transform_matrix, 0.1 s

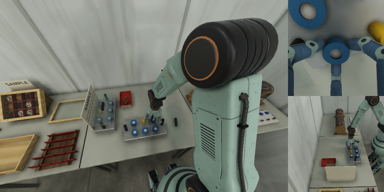R 359 42 885, -1 0 -100, 89 45 0, 40, tips 0 -28 146, 25 14 146, -24 14 146. Base. Camera 48 190 1519, 63 -17 -75, -25 -97 0
matrix: -0.453 0.891 -0.007 0.359 0.891 0.453 0.003 0.042 0.006 -0.004 -1.000 0.885; gripper: 0.040; thumb: 0.000 -0.028 0.146; index: 0.025 0.014 0.146; middle: -0.024 0.014 0.146
base: 0.000 0.000 0.000

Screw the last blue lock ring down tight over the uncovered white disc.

matrix: -0.461 0.887 -0.007 0.359 0.887 0.461 0.003 0.042 0.006 -0.004 -1.000 0.885; gripper: 0.036; thumb: 0.000 -0.025 0.145; index: 0.021 0.012 0.145; middle: -0.021 0.012 0.145
